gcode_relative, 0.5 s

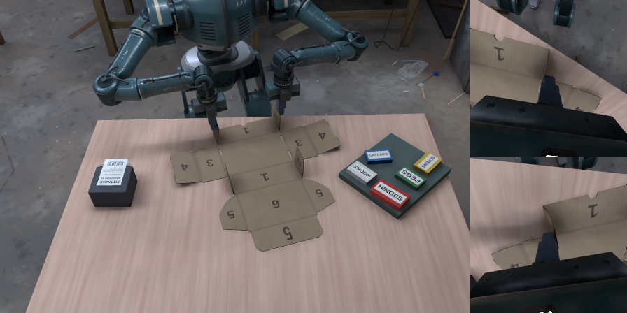R 345 -116 851, 0 6 -100, 0 100 6, 0. L 344 129 849, 1 -6 -100, 0 100 -6, 0. Base. Camera 1498 -275 1896, -68 13 -72, 25 96 -6

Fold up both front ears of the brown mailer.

T1 G91 G1 X-0.2 Y36.4 Z-23.1 A4.1 B0.0 C-0.1 S0.5
T2 G91 G1 X-0.7 Y-36.7 Z-23.2 A-3.7 B0.0 C0.0 S0.5
